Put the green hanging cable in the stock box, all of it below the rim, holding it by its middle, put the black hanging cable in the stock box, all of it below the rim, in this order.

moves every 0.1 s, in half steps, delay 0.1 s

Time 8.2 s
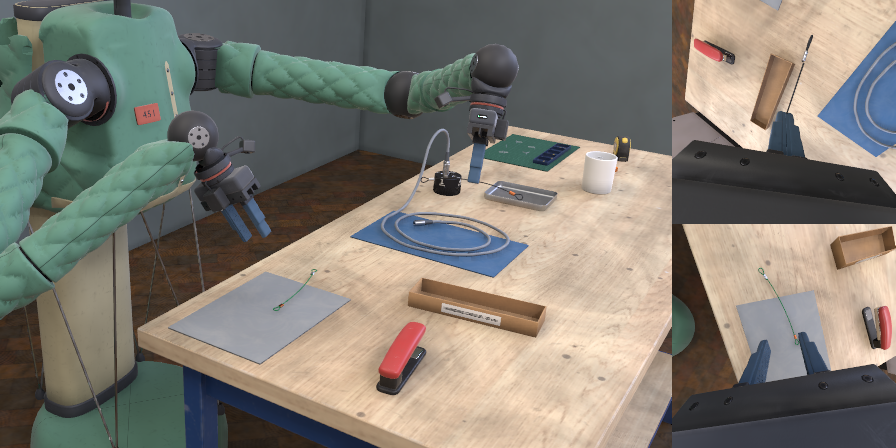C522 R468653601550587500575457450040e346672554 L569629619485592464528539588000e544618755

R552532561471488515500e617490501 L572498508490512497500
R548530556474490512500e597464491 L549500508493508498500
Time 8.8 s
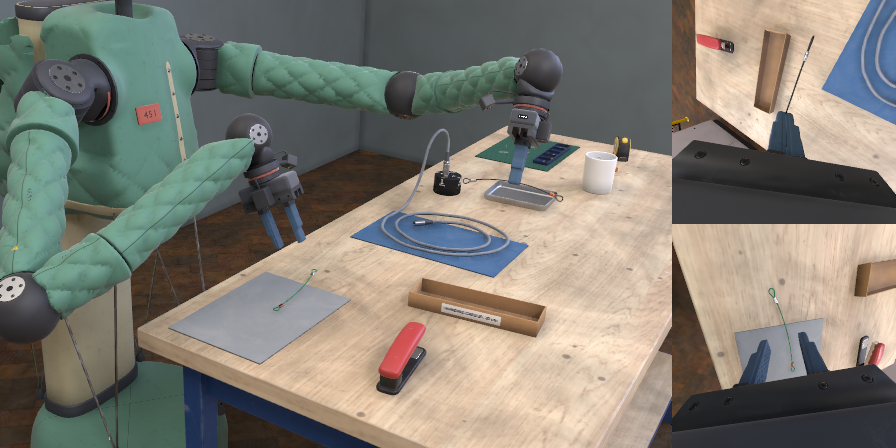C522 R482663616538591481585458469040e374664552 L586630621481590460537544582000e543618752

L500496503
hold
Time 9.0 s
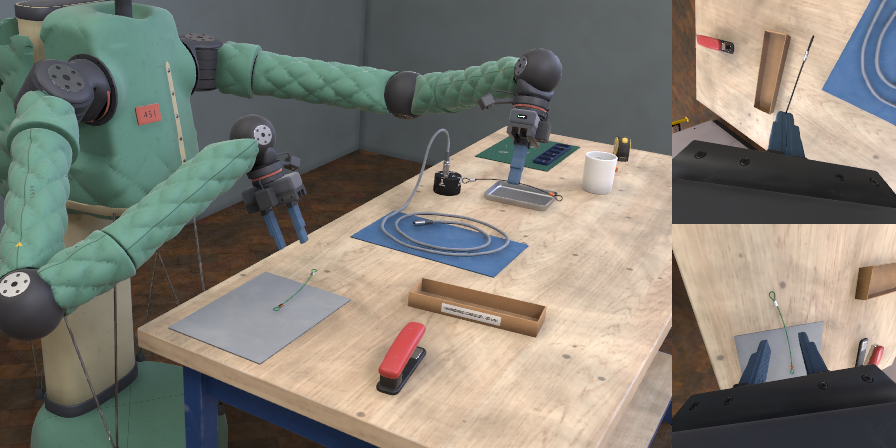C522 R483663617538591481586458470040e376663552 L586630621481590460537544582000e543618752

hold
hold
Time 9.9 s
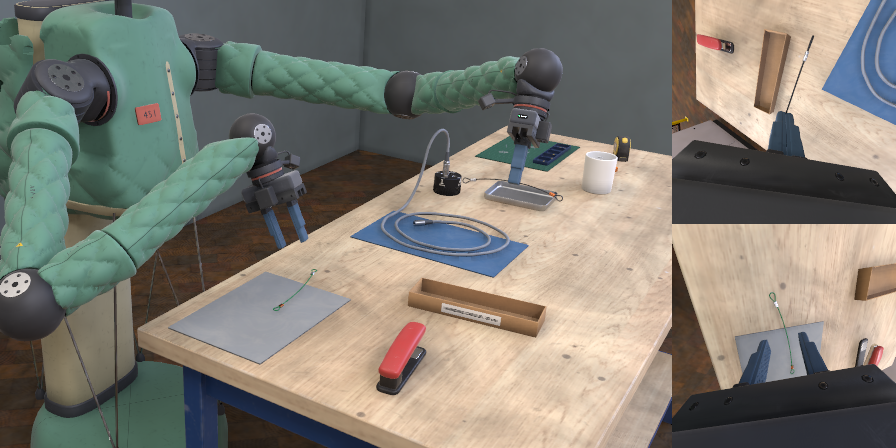C522 R483663617538591481586458470040e376663552 L586630621481590460537544582000e543618752

R507512480505500514492e497458482
R508518468511500521500e499450483
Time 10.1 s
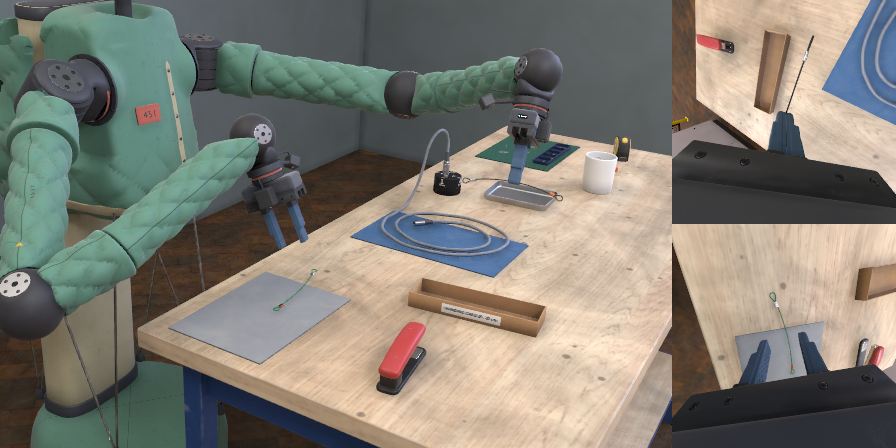C522 R483663617537591482586459470040e376662551 L586630621481590460537544582000e543618752

R512524466515502529495e505458484
R512528466517502532500e513460487
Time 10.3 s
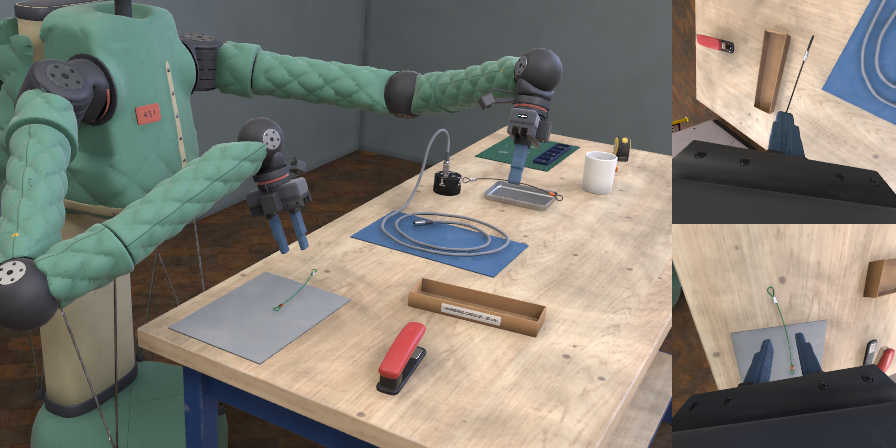C522 R484665613530594485589467468032e375656549 L586629621481590460537544582000e543617752

R511530469517502532497e518462491
R508536474515502529500e517466492
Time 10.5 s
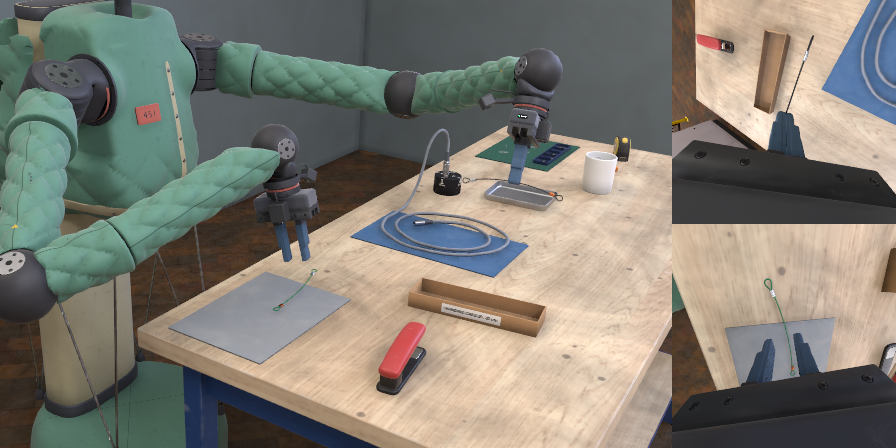C522 R485668610521597489591476466027e376652547 L586630621481590460537544582000e543618752

R505538481512500526500e519474495
R503538490508500517500e512492499
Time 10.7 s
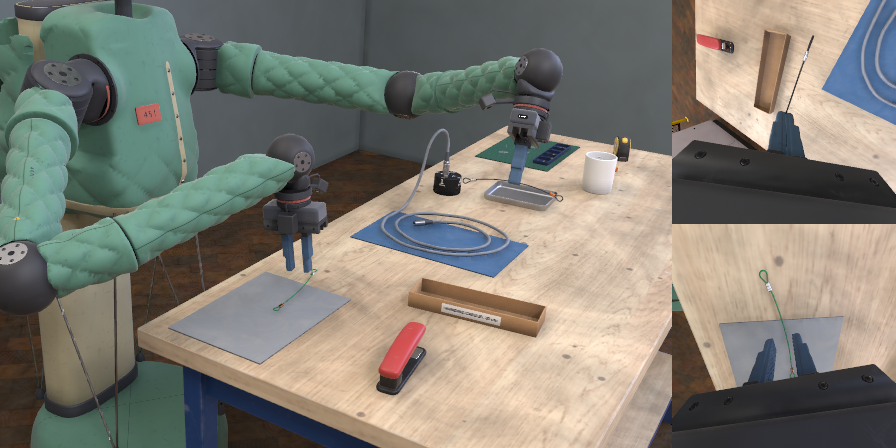C522 R486672607510599495593489465024e377647546 L586630621481590460537544582000e543617752

R500532497
R498524501
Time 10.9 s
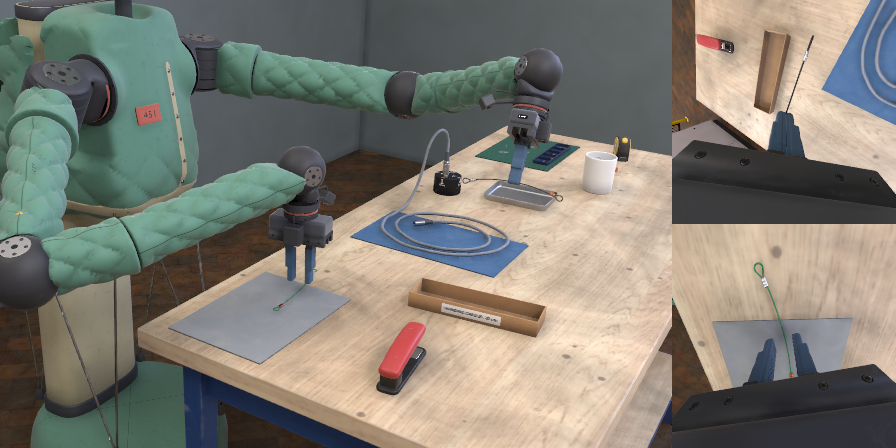C522 R487677604501600499593499464024e378646546 L586630621481590460537544582000e543618752

R497514502500500500500
R500506503
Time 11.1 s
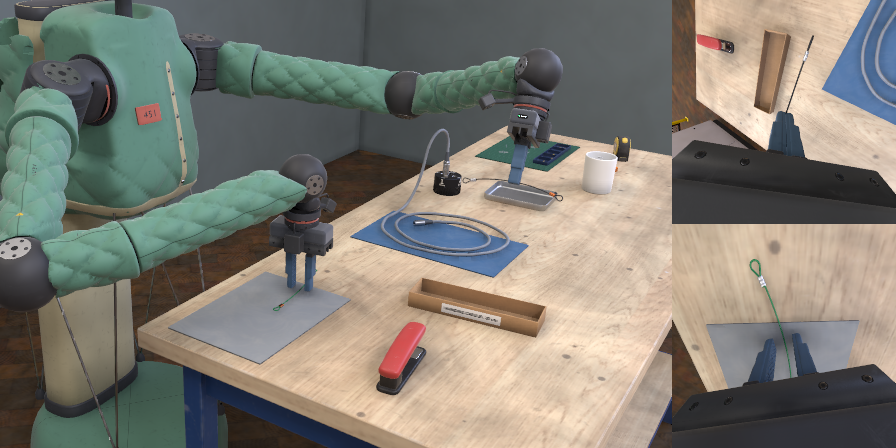C522 R487680604500600499593500464024e377646546 L586630621481590460537544582000e543618752

hold
hold
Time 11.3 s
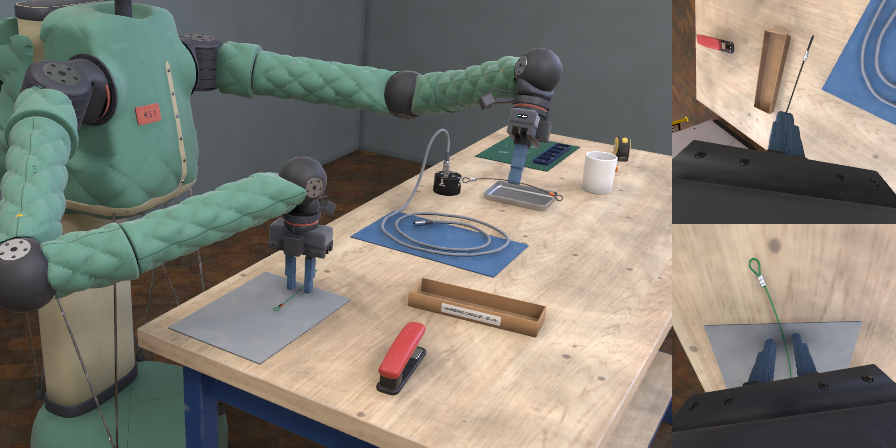C522 R487681604500600500593500464024e377647546 L586629621481590460537544582000e543617752

R500500503500500500476
L498498501
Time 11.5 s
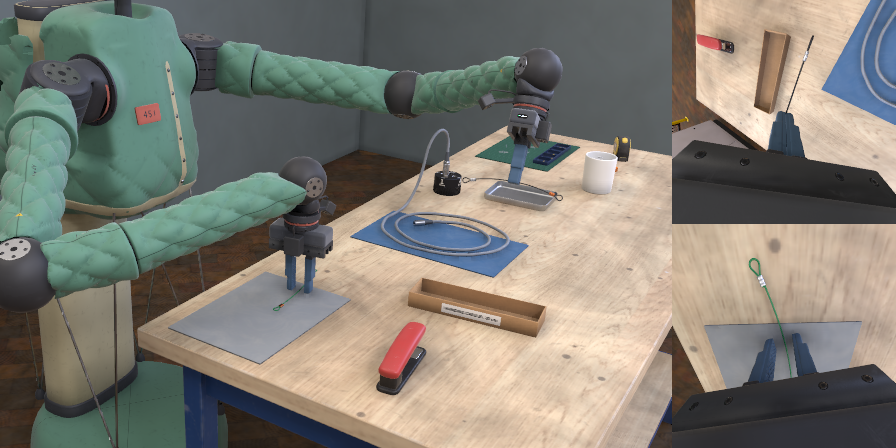C522 R487681604500600500593500464024e377647546 L586629621481590460537544582000e543618752

hold
hold
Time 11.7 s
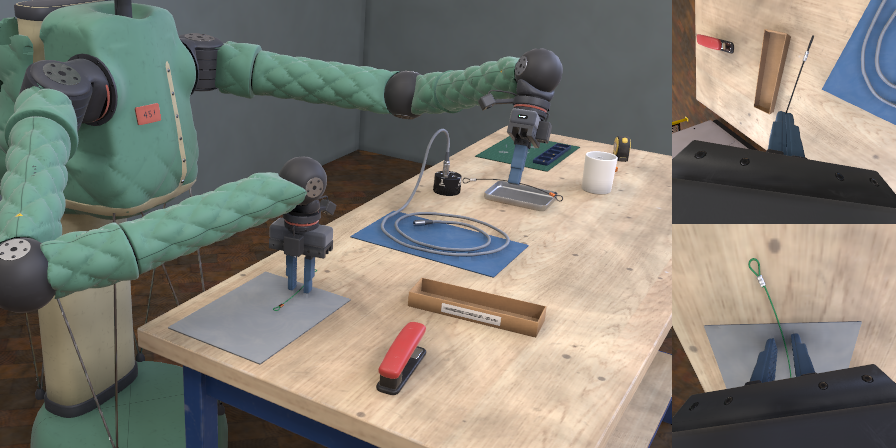C522 R487681604500600500593500464010e377647546 L586630621481590460537544582000e543618752

hold
R504488502
